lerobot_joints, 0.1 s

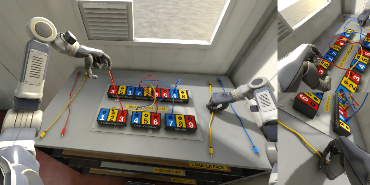R joints 47 64 -54 38 83 -92 -95, 553 -372 801, 0 1 -100, 21 98 0, 0, tips 18 38 107, 19 53 108, 7 44 66, -10 40 59, -21 40 53. L joints 42 68 -37 85 79 -101 2, 519 199 1051, -19 -29 -94, -84 55 0, 38, tips 15 -10 114, 15 -84 115, 6 -43 74, -10 -40 66, -22 -39 59. Torso joints 526. Base. Camera 114 7 1386, 68 6 -73, 9 -100 0
{"right_j1.pos": 46.6, "right_j2.pos": 63.8, "right_j3.pos": -53.6, "right_j4.pos": 37.7, "right_j5.pos": 83.4, "right_j6.pos": -91.9, "right_j7.pos": -94.8, "right_grip.pos": 0, "right_thumb_x.pos": 18.1, "right_thumb_y.pos": 38.4, "right_thumb_z.pos": 106.9, "right_index_x.pos": 19.5, "right_index_y.pos": 52.6, "right_index_z.pos": 108.2, "right_middle_x.pos": 6.7, "right_middle_y.pos": 43.6, "right_middle_z.pos": 66.2, "right_ring_x.pos": -9.8, "right_ring_y.pos": 40.1, "right_ring_z.pos": 58.8, "right_little_x.pos": -21.3, "right_little_y.pos": 39.9, "right_little_z.pos": 52.7, "left_j1.pos": 41.9, "left_j2.pos": 68.3, "left_j3.pos": -36.5, "left_j4.pos": 84.7, "left_j5.pos": 78.6, "left_j6.pos": -100.7, "left_j7.pos": 2.3, "left_grip.pos": 40, "left_thumb_x.pos": 15.0, "left_thumb_y.pos": -10.0, "left_thumb_z.pos": 114.4, "left_index_x.pos": 14.9, "left_index_y.pos": -83.6, "left_index_z.pos": 115.4, "left_middle_x.pos": 5.8, "left_middle_y.pos": -43.2, "left_middle_z.pos": 74.5, "left_ring_x.pos": -9.9, "left_ring_y.pos": -40.5, "left_ring_z.pos": 65.7, "left_little_x.pos": -21.6, "left_little_y.pos": -38.9, "left_little_z.pos": 59.4, "t1.pos": 525.8, "forward.pos": 0.0, "left.pos": 0.0, "turn_left.pos": 0.0}

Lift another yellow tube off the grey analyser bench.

{"right_j1.pos": 48.0, "right_j2.pos": 65.1, "right_j3.pos": -54.4, "right_j4.pos": 40.4, "right_j5.pos": 85.2, "right_j6.pos": -92.7, "right_j7.pos": -91.2, "right_grip.pos": 0, "right_thumb_x.pos": 18.1, "right_thumb_y.pos": 45.5, "right_thumb_z.pos": 103.4, "right_index_x.pos": 20.4, "right_index_y.pos": 45.9, "right_index_z.pos": 104.5, "right_middle_x.pos": 6.8, "right_middle_y.pos": 43.6, "right_middle_z.pos": 63.2, "right_ring_x.pos": -9.9, "right_ring_y.pos": 41.0, "right_ring_z.pos": 57.4, "right_little_x.pos": -21.2, "right_little_y.pos": 40.8, "right_little_z.pos": 51.3, "left_j1.pos": 42.0, "left_j2.pos": 68.3, "left_j3.pos": -36.6, "left_j4.pos": 84.8, "left_j5.pos": 78.6, "left_j6.pos": -100.7, "left_j7.pos": 2.3, "left_grip.pos": 40, "left_thumb_x.pos": 14.9, "left_thumb_y.pos": -9.8, "left_thumb_z.pos": 114.4, "left_index_x.pos": 14.8, "left_index_y.pos": -83.3, "left_index_z.pos": 115.4, "left_middle_x.pos": 5.8, "left_middle_y.pos": -43.2, "left_middle_z.pos": 74.6, "left_ring_x.pos": -9.9, "left_ring_y.pos": -40.5, "left_ring_z.pos": 65.8, "left_little_x.pos": -21.0, "left_little_y.pos": -39.0, "left_little_z.pos": 59.3, "t1.pos": 526.3, "forward.pos": -0.1, "left.pos": -0.1, "turn_left.pos": 0.0}
